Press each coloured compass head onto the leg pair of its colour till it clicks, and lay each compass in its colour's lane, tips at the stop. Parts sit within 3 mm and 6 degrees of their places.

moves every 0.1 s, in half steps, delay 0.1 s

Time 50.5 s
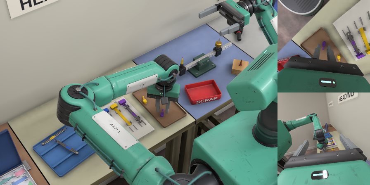C547 R560735546414506449450504586110e655795524 L520808510500600500402500519023e456731446

L501518497
L499510498
hold
hold
L501498497500500500477
hold
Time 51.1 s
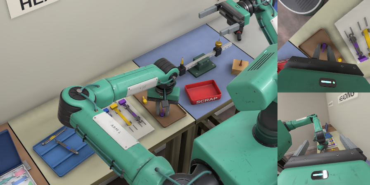C547 R560735546414506449450504586110e655795524 L520812510500600500402500517023e456733447

hold
hold
hold
hold
L499486498
L498476497500494500500
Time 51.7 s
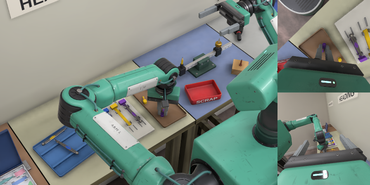C547 R560735546414506449450504586110e655795524 L521812510500600500402500517011e457733447

L495472491500470500500
L491476489500442500500
L487482487500420500500e492482491
L486486485500408500500
L486490485500404500500
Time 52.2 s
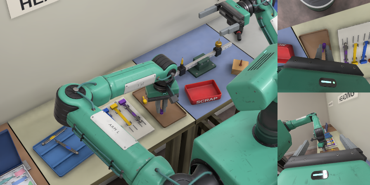C547 R560735546414506449450504586110e655795524 L518806508500600500405500469011e455729445

L487494482500404500500
L485494483501404502500
L486494485501404502500
L488496484500404500500e490488487
L485496483500404500500
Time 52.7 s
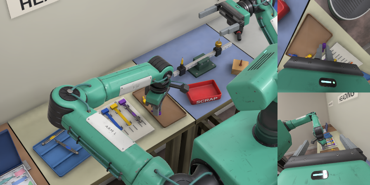C547 R560735546414506449450504586110e655795524 L515805504500600500467500406011e451727441

L485496483500404500500
L485498483500402500500
L486498485501402502500
L486498485501404502500
L487500482500404500500e494492490
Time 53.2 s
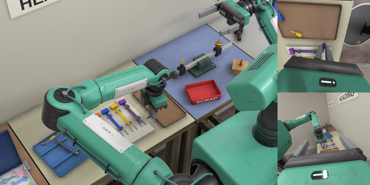C547 R560735546414506449450504586110e655795524 L511804500499600500555501417011e448724437

L487500482500402500500
L486500485500402500500
L486502485500404500500
L485504483501404502500
L485504483501404502500
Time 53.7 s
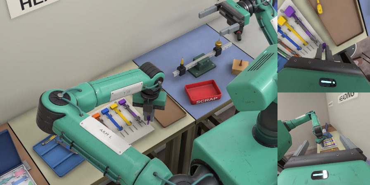C547 R560735546414506449450504586110e655795524 L507805496500600500600500494011e446723433

L489504486500412500500e495494491
L490506487500426500500
L494508490500448500500
L496508493500470500500
L497504495500486500500
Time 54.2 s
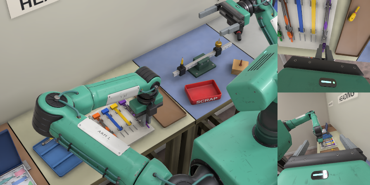C547 R560735546414506449450504586110e655795524 L505807493500600500582500558011e444722431

hold
hold
L501498497500500500500
L500500500
L500508500502500499500
L499516498
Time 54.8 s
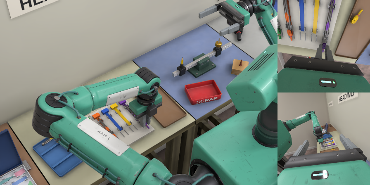C547 R560735546414506449450504586110e655795524 L504808493500600499579500561011e444722431

L497514499
L497508502
L496504505
L492500507
L488500512
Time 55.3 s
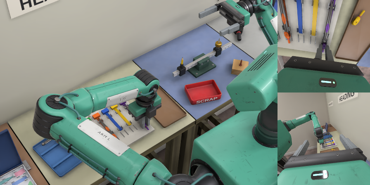C547 R560735546414506449450504586110e655795524 L504811494500600500579500561011e444724431

L486500515
L485500518
L485500518503500501500
L487500517
L488500514
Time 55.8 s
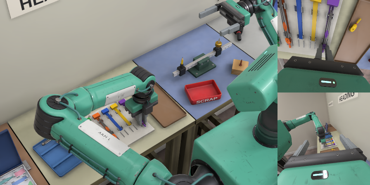C547 R560735546414506449450504586110e655795524 L501811498501600499579500561011e444725431

hold
hold
L492500507
L498500501
L501500495
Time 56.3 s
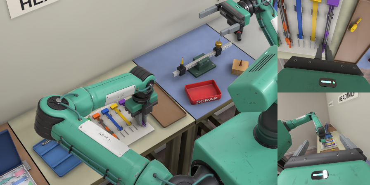C547 R560735546414506449450504586110e655795524 L501811498501600499579500561011e444726432

L505500492
L504500491
L505500492
hold
hold
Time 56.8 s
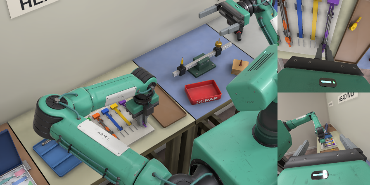C547 R560735546414506449450504586110e655795524 L502811497500600501579500561011e444725431

L498500501
L495500503
L496500505
L497500502500500500511
hold
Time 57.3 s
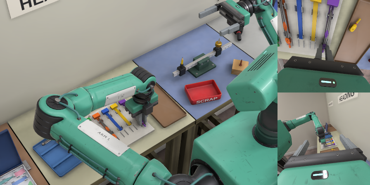C547 R560735546414506449450504586110e655795524 L501811498500600500579500561011e444725431

hold
hold
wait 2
L499486498
L495474496
L469468483505496504500e486474473
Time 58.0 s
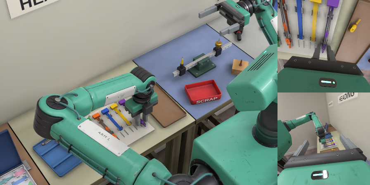C547 R560735546414506449450504586110e655795524 L501811498500600500579500561022e444725431

L440468470508490509500
L415474460510486513500
L402484453510486513500
L399490451511484514500
L400492453511484514500e470488418
